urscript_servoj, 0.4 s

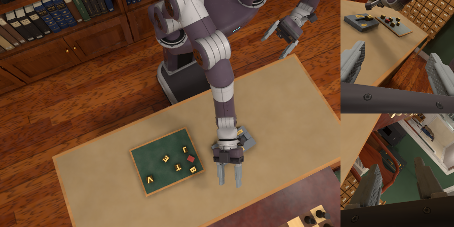R joints 0 28 62 60 34 -47 19, 655 -279 107, 87 -40 -28, 49 66 57, 51. L joints 46 -5 85 91 -115 -89 -153, 299 144 152, 36 -93 -8, -87 -36 33, 94. Torso joints 658. Base. Camera 546 -451 959, -24 12 -96, 48 88 -1
servoj([0.0000, 0.4875, 1.0813, 1.0437, 0.5856, -0.8211, 0.3374]) # right
rq_move(116) # right
servoj([0.7976, -0.0790, 1.4762, 1.5862, -2.0082, -1.5564, -2.6660]) # left
rq_move(0) # left
set_torso([0.658])
set_base([0.000, 0.000, 0.0000])

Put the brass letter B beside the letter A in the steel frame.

servoj([0.1537, 0.3789, 1.1580, 1.0834, 0.0679, -0.7031, -0.4737]) # right
servoj([0.7972, -0.0817, 1.4750, 1.5888, -2.0075, -1.5565, -2.6645]) # left
set_base([0.000, 0.000, 0.0001])
